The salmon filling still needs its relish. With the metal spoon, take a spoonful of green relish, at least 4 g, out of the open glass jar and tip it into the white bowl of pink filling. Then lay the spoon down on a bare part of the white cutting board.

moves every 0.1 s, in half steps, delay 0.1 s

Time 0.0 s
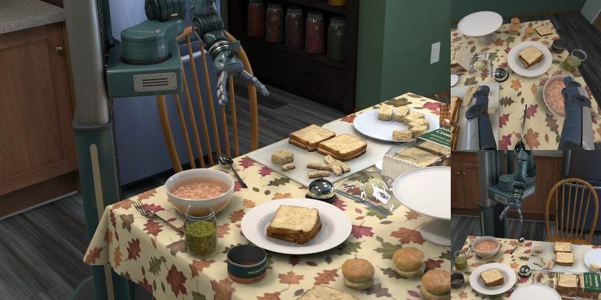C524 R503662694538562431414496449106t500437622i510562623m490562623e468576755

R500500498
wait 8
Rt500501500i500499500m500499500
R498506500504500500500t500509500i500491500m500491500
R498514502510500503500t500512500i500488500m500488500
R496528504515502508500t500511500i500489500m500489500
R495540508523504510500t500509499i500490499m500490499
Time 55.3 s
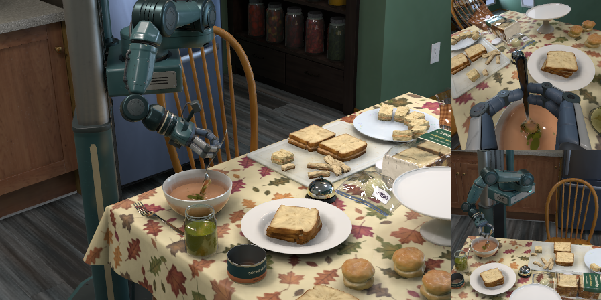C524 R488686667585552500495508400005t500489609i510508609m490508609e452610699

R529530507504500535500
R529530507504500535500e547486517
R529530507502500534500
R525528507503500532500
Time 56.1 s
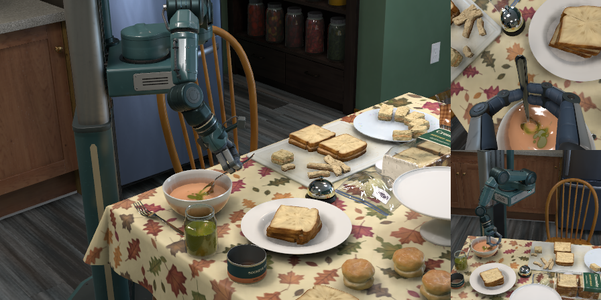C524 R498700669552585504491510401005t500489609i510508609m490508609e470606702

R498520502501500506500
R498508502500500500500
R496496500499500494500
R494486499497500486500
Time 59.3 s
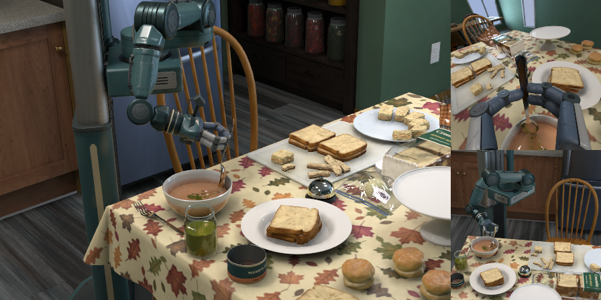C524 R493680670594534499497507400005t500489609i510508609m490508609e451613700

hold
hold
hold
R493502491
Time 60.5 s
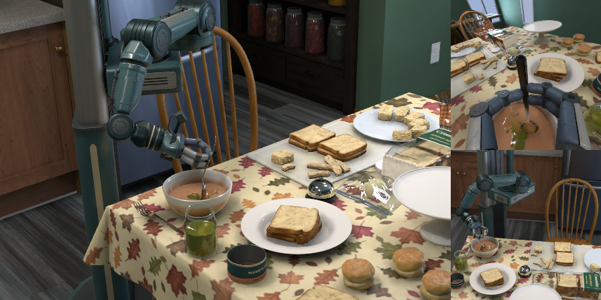C524 R482687659593536500497507400005t500489609i510508609m490508609e446623692

R503508528e500502522
R504500535
R504498535
R505498533
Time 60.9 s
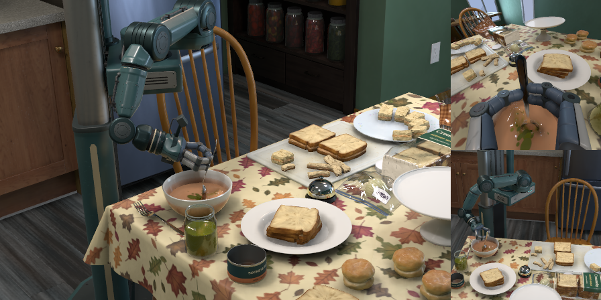C524 R482690664593537499497506400005t500489609i510508609m490509609e445624695

R505496533500500498500
R505492531
R507488529500500498500e498476504
R509484527e498474502
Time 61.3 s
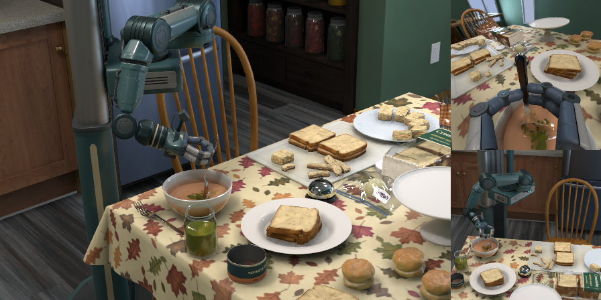C524 R483690671593536499496507400005t500489609i510508609m490509609e445621699

R510478521500498498500e500474500
R508474517500498498500e500472498
R507472511e502474500
R504472504e502476500
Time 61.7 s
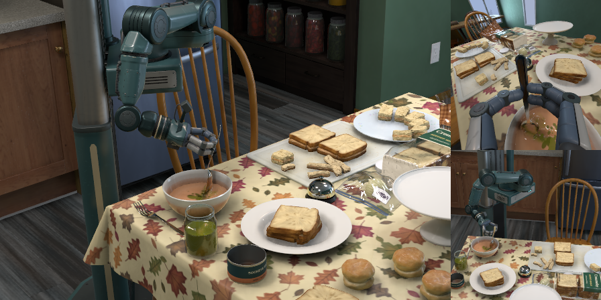C524 R485685676594535500497506400005t500489609i510508609m490508609e445615699

R504476502e502480498
R502486502
R500494500
R500498500500500498500
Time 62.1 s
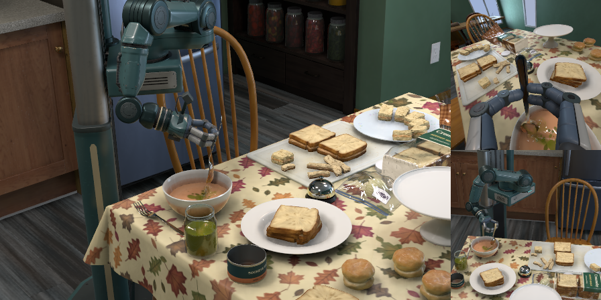C524 R486681676594535500497507400005t500489609i510508609m490508609e445610700

hold
hold
hold
hold
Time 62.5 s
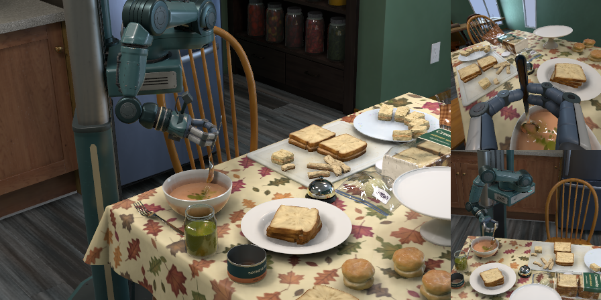C524 R486680676594534500497507400005t500489609i510508609m490508609e445610699

hold
hold
R505502494500502504500
R509506487499502508500
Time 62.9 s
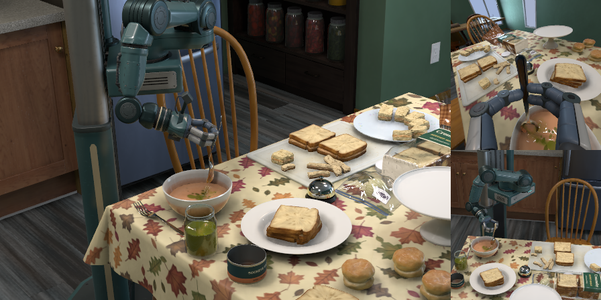C524 R486680676594534500497507400005t500489609i510508609m490508609e445610699

R519510476500504516500
R528514463500506522500
R533520453499506526500
R533524451501506528500
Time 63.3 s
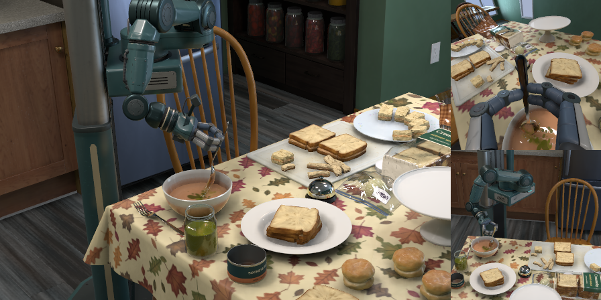C524 R490683671590544497494506400005t500489609i510508609m490508609e450608699

R531528455501504528500
R526532461501502526500
R517534476502502522500i500496498m500498500
R505534490500502516500
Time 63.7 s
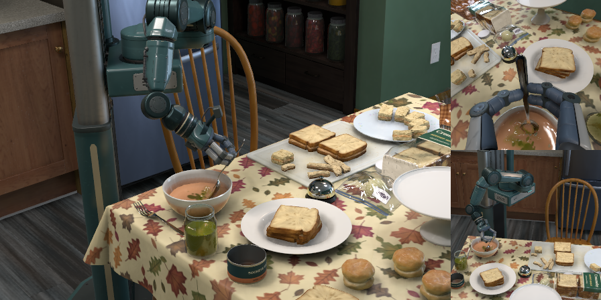C524 R497690661579561496490506401005t500489609i510508609m490508609e459608696

R486524501
R471510505498500498500
R461500506499500492500
R461494506499500488500
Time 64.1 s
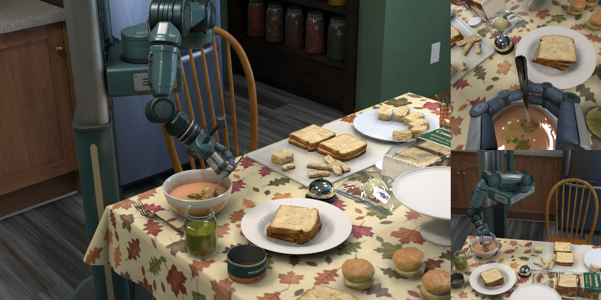C524 R494695660575566495489505401005t500489609i510508609m490508610e459610694

R461490504497500486500
R463490506498500484500
R463488506498500478500
R465486504497500472500
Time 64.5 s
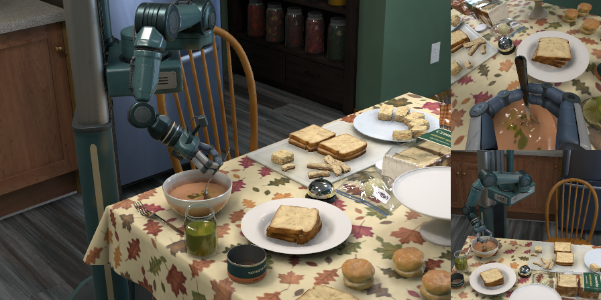C524 R486693661581558494490505401005t500489609i510508609m490508610e451613693

R465486504497500470500
R467488505497500470500
R467490505497500472500
R467494505497500472500
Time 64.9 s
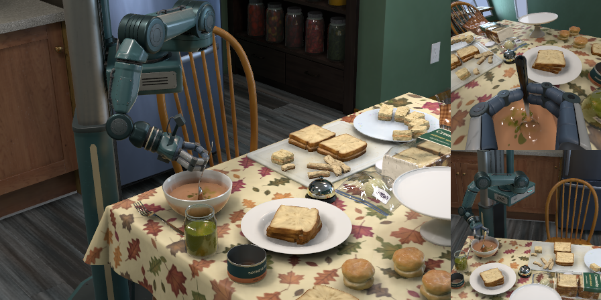C524 R479690661592538493490505401005t500489609i510508609m490508610e442620691

R467496505497498470500
R469496505495498469500
R467498505495500469500
R467502507497500470500
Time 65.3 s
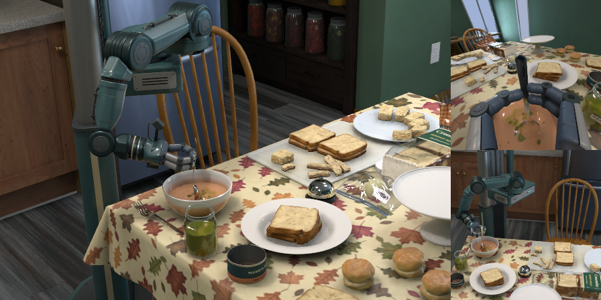C524 R472689662598516493492504400005t500489609i510508610m490508610e433630689

R469504505497500470500
R469504505497500472500
R473506505497500476500
R477506506498500478500
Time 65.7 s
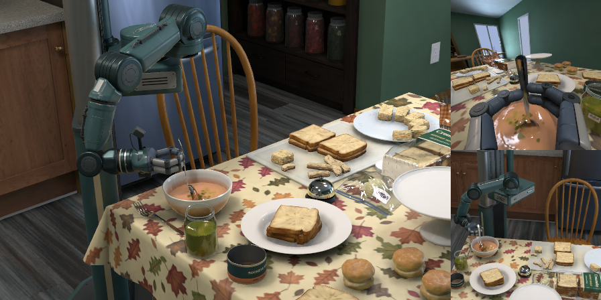C524 R464689663600493493493503400005t500489609i510508610m490508610e427642687

R483504504498500482500
R490504503497502488500e486522495
R496502504e487508493
R500500502500500498500
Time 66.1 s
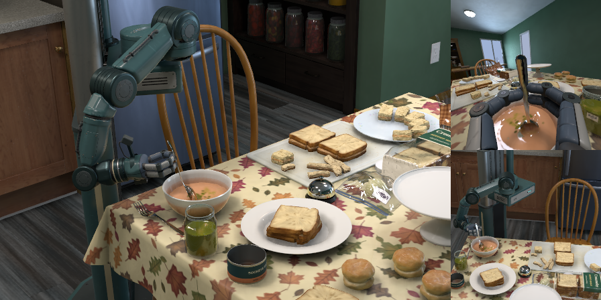C524 R460690663598479493493503400005t500489609i510508610m490508610e423650686

hold
hold
Rt500503498i500496497m500497498
hold
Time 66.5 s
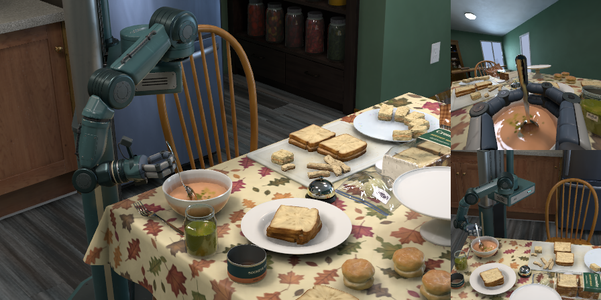C524 R460690663597478493493503400005t500489609i510508610m490508610e422650686

hold
hold
hold
R510494501
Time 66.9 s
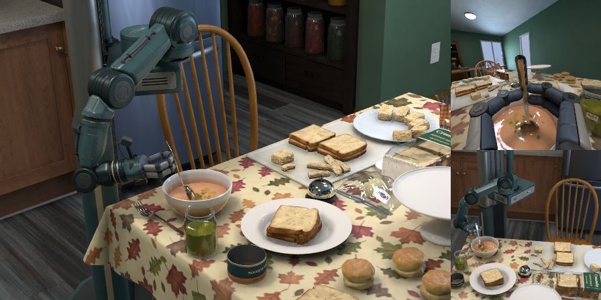C524 R460690663597478493493503400005t500489609i510508609m490508609e422650685

R516490500
R518490502e503482490
R518488502e501480488
R518484500500500502500
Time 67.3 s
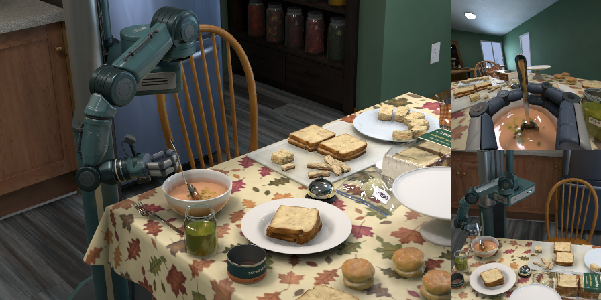C524 R463689663597478493493503400005t500489609i510508609m490508609e423648684

R516480500
R514478501500500502500
R512476501500500504500
R510476501
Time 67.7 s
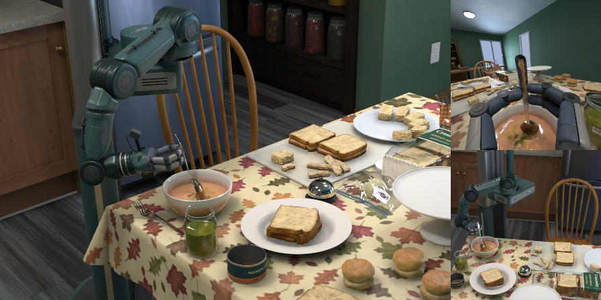C524 R466685663598480493493503400005t500489609i510508609m490508609e425643684

R508480501500500502500
R504488502
hold
R502498502
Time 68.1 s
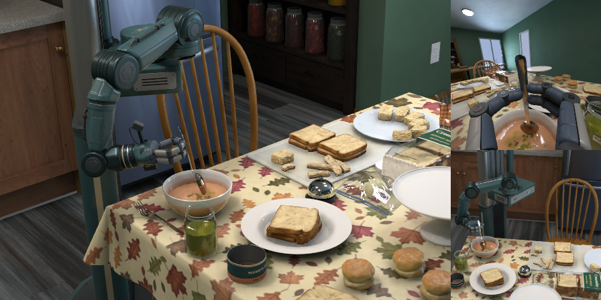C524 R467681663598482492493503400005t500489609i510508609m490508609e426638684

hold
hold
R506500503501498506500
R510502503501498512500
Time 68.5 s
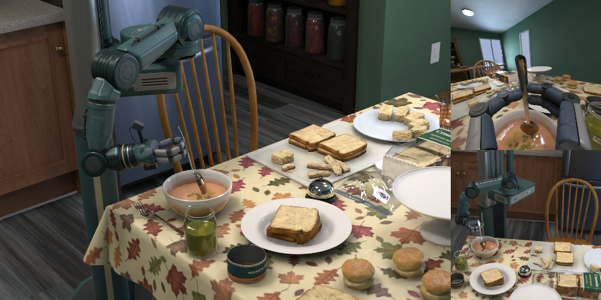C524 R467681663598482492493503400005t500489609i510508609m490508609e426638684

R512502503502500516500
R516502502502500520500
R520502502501498526500
R524504504503498530500
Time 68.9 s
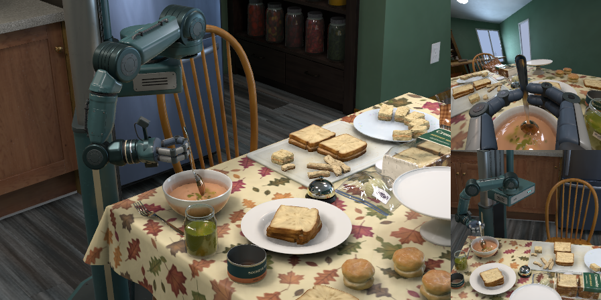C524 R470681663600494493493503400005t500489609i510508609m490508609e428632684

R528506505504498535500
R530506503504498537500
R530504501502498536500
R530504503502498536500
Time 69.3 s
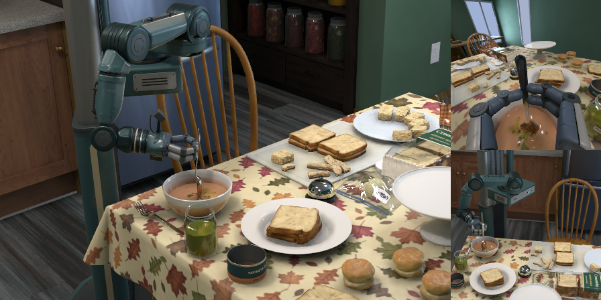C524 R476683663598519495494505400005t500489609i510508609m490508609e434621686

R530506503504498537500
R530506503506498537500
R530504503504498537500
R530504503504498537500
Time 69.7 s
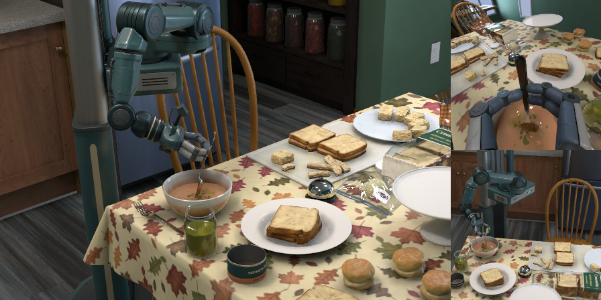C524 R482685663589545497494506400005t500489609i510508609m490508609e444609689

R530506501504498537500
R530506501504498537500
R530506503504498537500
R530506503504498537500
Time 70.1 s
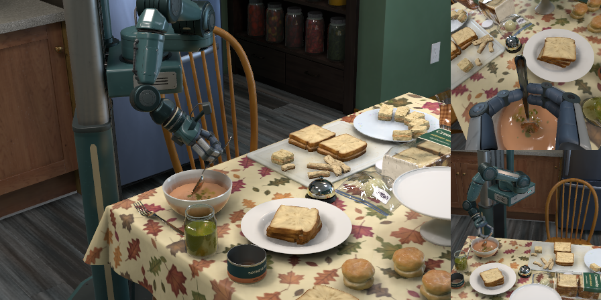C524 R488687664573568501494508401005t500489609i510508609m490508609e456600693

R530506503506500537500
R532506503506500535500
R533506507504500535500
R535508514504502537500
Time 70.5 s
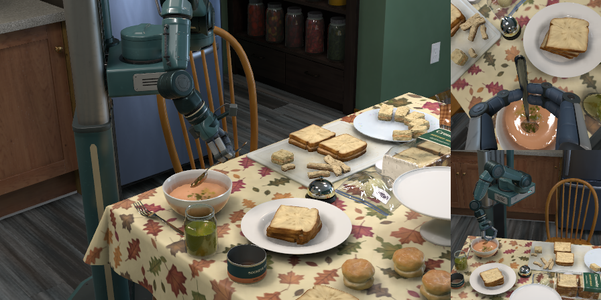C524 R495689664552585505492510401005t500489609i510508609m490508609e468595696

R538508522506504537500
R543508529506506537500
R550508541504510535500
R555510556505514533500
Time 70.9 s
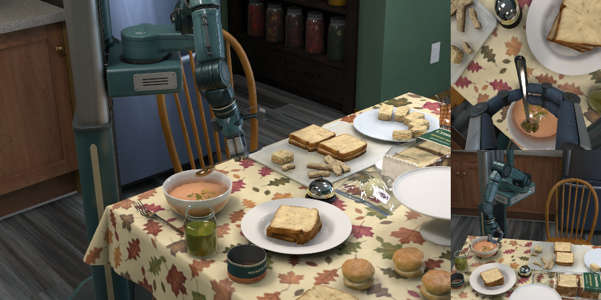C524 R503691669526596508487511402005t500489609i510508609m490508609e481591699

R555510572503518528500
R556508584502520522500
R555506592500522516500
R553506592501522514500
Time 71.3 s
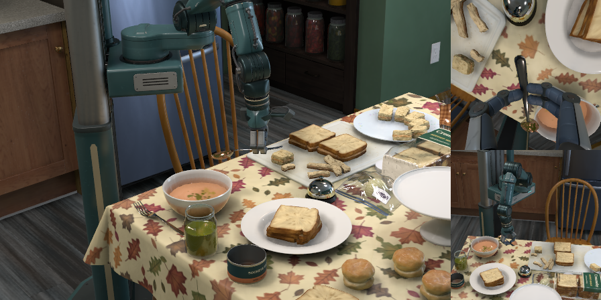C524 R515694683506599508473509404005t500489609i510508609m490508609e495590708

R551506592501522514500
R553508592503524514500
R553510590503522512500
R551514588503522512500
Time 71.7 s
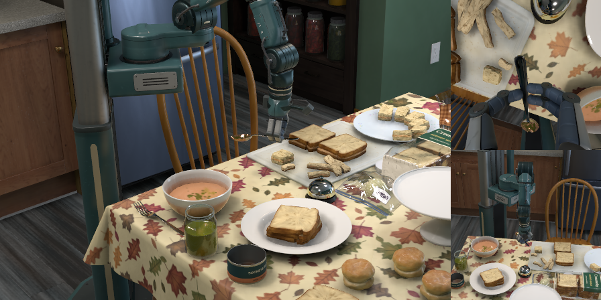C524 R527696704496600508457506410005t500489609i510508609m490508609e506591722

R550518582503520510500
R548526575503518510500
R544538563503516508500t500504498i500497499m500498499
R537550546503512506500
